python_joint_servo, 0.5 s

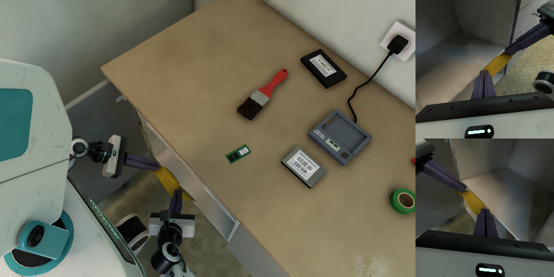R joints 28 34 -89 123 -16 -54 -121, 336 52 672, 57 58 -59, 71 -70 0, 2. L joints -35 3 16 129 -122 64 -63, 337 182 673, 60 -55 -58, -68 -74 0, 2. Torso joints 256. Camera 206 -214 1640, 32 33 -89, 75 -66 2
right.servo_j([0.488, 0.592, -1.559, 2.149, -0.271, -0.936, -2.115])
right.gripper.move(0.002)
left.servo_j([-0.614, 0.057, 0.283, 2.243, -2.123, 1.117, -1.092])
left.gripper.move(0.002)
torso.move(0.256)

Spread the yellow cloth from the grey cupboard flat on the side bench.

right.servo_j([0.487, 0.591, -1.562, 2.141, -0.277, -0.930, -2.110])
right.gripper.move(0.000)
left.servo_j([-0.615, 0.053, 0.282, 2.238, -2.125, 1.113, -1.099])
torso.move(0.267)
